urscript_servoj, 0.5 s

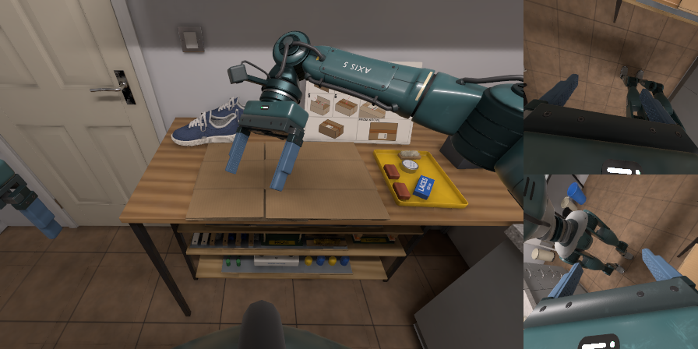R joints 92 14 -87 69 -43 99 -68, 412 15 279, -64 34 -69, 68 67 -30, 107. L joints 1 101 5 124 103 -89 34, 328 381 240, 0 0 -100, 0 -100 0, 110. Torso joints 482. Base. Head 0 42. Camera 113 0 547, 74 0 -67, 0 -100 0
servoj([1.6086, 0.2513, -1.5127, 1.2005, -0.7492, 1.7236, -1.1830]) # right
rq_move(7) # right
servoj([0.0188, 1.7587, 0.0949, 2.1608, 1.7898, -1.5593, 0.5965]) # left
rq_move(0) # left
set_torso([0.482])
set_base([0.000, 0.000, 0.0000])
set_head([-0.0001, 0.7336])

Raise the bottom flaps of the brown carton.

servoj([1.4273, 0.3301, -1.5124, 1.0252, -0.4615, 1.6161, -0.8557]) # right
servoj([0.0375, 1.7374, 0.0749, 2.1628, 1.7793, -1.5648, 0.5871]) # left
rq_move(9) # left
set_torso([0.484])
